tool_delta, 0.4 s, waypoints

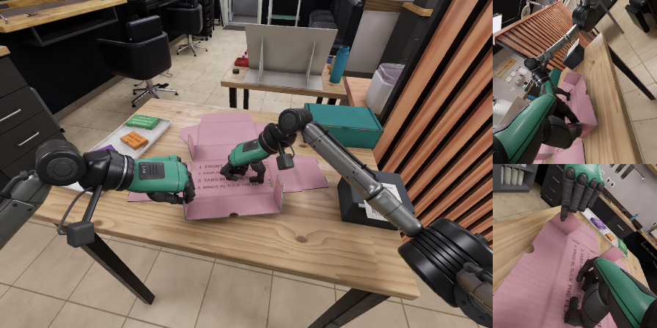R 0 437 382, 0 100 1, -99 -1 12, 17, tips 15 24 104, 17 68 105, 7 44 73, -9 41 64, -22 39 58. L -126 379 280, 10 95 28, -96 17 -24, 0, tips 15 -41 123, 17 -52 124, 7 -45 63, -10 -42 56, -22 -41 51. Base. Head -6 34. Camera 433, 1 69 72, 100 -2 0

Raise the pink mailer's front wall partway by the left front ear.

R500498512501501500503t502499502i499503503m500500499r500500500l500500499 L516491498497499488501t504470484i506528483m500500500r500500500l501500500 B500500500
